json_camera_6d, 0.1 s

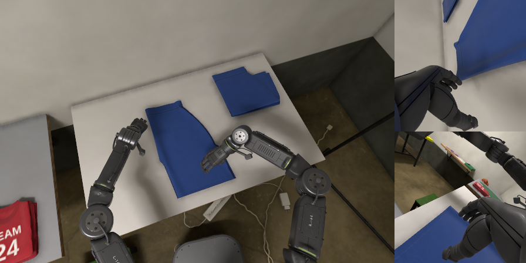R 69 152 990, -16 54 82, -84 37 -40, 65, tips 13 0 105, 17 78 105, 3 78 105, -11 78 102, -23 79 90. L -269 3 1052, -45 21 87, -54 71 -45, 64, tips 12 -1 104, 17 -78 105, 3 -78 105, -10 -79 102, -23 -80 90. Base. Camera 1080, 1 -40 -92
{"right": {"position": [0.069, 0.152, 0.990], "rotation": [0.520, 0.755, -0.399, -0.839, 0.365, -0.403], "gripper": 0.065, "thumb": [0.013, 0.000, 0.105], "index": [0.017, 0.078, 0.105], "middle": [0.003, 0.078, 0.105], "ring": [-0.011, 0.078, 0.102], "little": [-0.023, 0.079, 0.090]}, "left": {"position": [-0.269, 0.003, 1.052], "rotation": [0.711, 0.673, 0.205, -0.544, 0.711, -0.446], "gripper": 0.064, "thumb": [0.012, -0.001, 0.104], "index": [0.017, -0.078, 0.105], "middle": [0.003, -0.078, 0.105], "ring": [-0.010, -0.079, 0.102], "little": [-0.023, -0.080, 0.090]}, "base": [0.000, 0.000, 0.000]}

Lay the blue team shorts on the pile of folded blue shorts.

{"right": {"position": [0.070, 0.142, 0.995], "rotation": [0.403, 0.809, -0.428, -0.901, 0.268, -0.341], "gripper": 0.065, "thumb": [0.013, 0.000, 0.104], "index": [0.017, 0.078, 0.105], "middle": [0.003, 0.078, 0.105], "ring": [-0.011, 0.079, 0.102], "little": [-0.023, 0.079, 0.090]}, "left": {"position": [-0.259, 0.010, 1.050], "rotation": [0.760, 0.620, 0.196, -0.493, 0.746, -0.448], "gripper": 0.065, "thumb": [0.013, -0.001, 0.104], "index": [0.017, -0.078, 0.105], "middle": [0.003, -0.078, 0.105], "ring": [-0.010, -0.079, 0.102], "little": [-0.023, -0.080, 0.090]}, "base": [0.000, 0.000, 0.000]}
